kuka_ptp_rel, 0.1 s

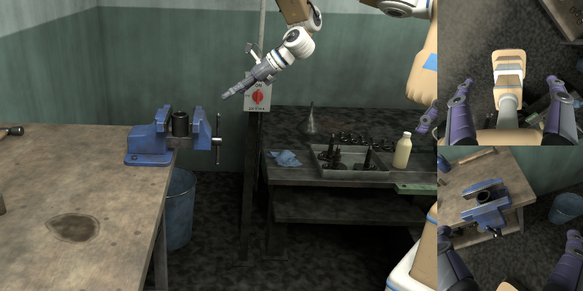R joints 116 51 118 135 85 -54 -134, 200 -634 1060, 47 -58 -67, -86 -47 -20, 126, tips 0 -101 126, 0 102 129. L joints 121 -14 -98 94 -72 29 -70, 283 -26 1159, 0 0 -100, 0 -100 0, 126, tips 0 75 146, 0 -74 147. Torso joints 645. Camera 957 83 1400, -64 -64 -43, -72 70 3

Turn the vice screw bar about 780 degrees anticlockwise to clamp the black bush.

R: PTP_REL {A1 5.26, A2 7.57, A3 -0.16, A4 -2.87, A5 -2.78, A6 -0.46, A7 -1.88}
L: PTP_REL {A1 -0.14, A2 0.04, A3 -0.17, A4 -0.08, A5 0.08, A6 -0.08, A7 -0.15}
